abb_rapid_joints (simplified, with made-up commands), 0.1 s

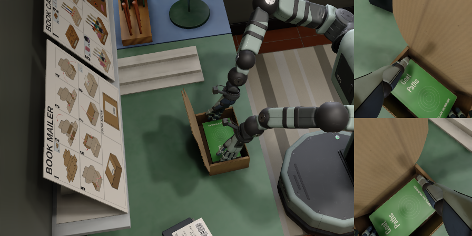R joints 115 21 60 95 47 -4 75, 573 -29 102, 26 78 -57, 28 -63 -73, 23, tips 47 87 63, 22 120 81, 4 125 91, -15 122 81. L joints 128 10 34 97 21 -12 86, 573 33 101, 22 -78 -58, -30 -62 72, 25, tips 46 -87 63, 22 -119 82, 4 -130 85, -15 -121 82. Torso joints 619. Base. Camera 833 936 1653, -6 -55 -83, -98 21 -7
T_ROB_R: MoveAbsJ [114.5,21.3,59.9,94.5,46.9,-3.6,74.8], v10, fine, tool0;
T_ROB_R: g_MoveTo 22.8;
T_ROB_R: Set_thumb [46.8,87.1,62.8];
T_ROB_R: Set_index [22.3,120.4,81.2];
T_ROB_R: Set_middle [3.5,124.7,90.8];
T_ROB_R: Set_ring [-15.1,122.1,81.0];
T_ROB_L: MoveAbsJ [128.4,10.0,33.6,96.8,21.0,-11.7,85.5], v10, fine, tool0;
T_ROB_L: g_MoveTo 24.6;
T_ROB_L: Set_thumb [46.3,-87.0,62.8];
T_ROB_L: Set_index [22.3,-118.8,82.4];
T_ROB_L: Set_middle [4.0,-129.6,84.9];
T_ROB_L: Set_ring [-14.6,-121.5,81.9];
Set_torso [618.7];
Set_base [0.0,0.0,0.0];

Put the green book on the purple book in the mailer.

T_ROB_R: MoveAbsJ [114.7,21.4,59.9,94.6,47.0,-3.8,74.7], v10, fine, tool0;
T_ROB_R: g_MoveTo 23.6;
T_ROB_R: Set_thumb [46.7,86.6,63.2];
T_ROB_R: Set_index [22.1,119.7,81.9];
T_ROB_R: Set_middle [3.5,128.4,86.0];
T_ROB_R: Set_ring [-15.1,121.6,82.1];
T_ROB_L: MoveAbsJ [128.6,10.0,33.7,96.8,21.1,-11.9,85.6], v10, fine, tool0;
T_ROB_L: g_MoveTo 25.1;
T_ROB_L: Set_thumb [46.4,-86.9,62.9];
T_ROB_L: Set_index [22.2,-120.0,81.3];
T_ROB_L: Set_middle [3.7,-129.4,84.8];
T_ROB_L: Set_ring [-14.8,-121.3,81.8];
Set_base [0.1,-0.2,0.0];
